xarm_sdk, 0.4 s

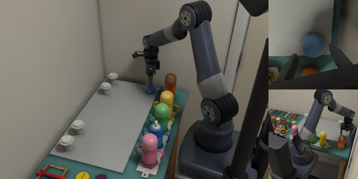R 447 -226 77, 0 0 -100, 39 -92 0, 71. Base. Camera -20 899 883, 37 -73 -58, -90 -44 -1
arm.set_servo_cartesian([447.2, -225.8, 77.1, -180.0, -0.1, 23.0])
arm.set_gripper_position(546)
base.move(0.0, 0.0, 0.0)

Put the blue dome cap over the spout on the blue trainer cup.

arm.set_servo_cartesian([446.7, -225.2, 65.1, -180.0, -0.1, 23.0])
base.move(0.0, 0.2, 0.0)
